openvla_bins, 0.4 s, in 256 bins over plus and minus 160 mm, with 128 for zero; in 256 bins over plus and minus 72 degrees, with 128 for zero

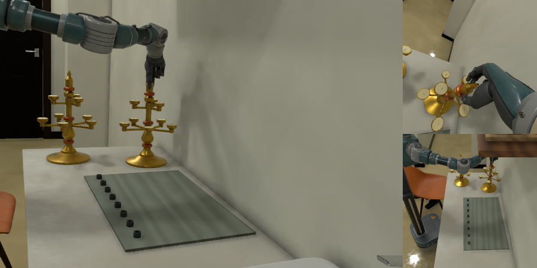R -204 -196 1712, -8 97 21, -7 -21 97, 37, tips 15 21 124, 24 73 125, 6 72 126, -10 40 66, -21 38 59. Base. Camera 495, 7 -98 -20

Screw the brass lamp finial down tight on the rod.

128 129 128 132 86 119 97 128 128 128 128 128 128 128 128 128 128 128 128 128 129 129 128 128 128
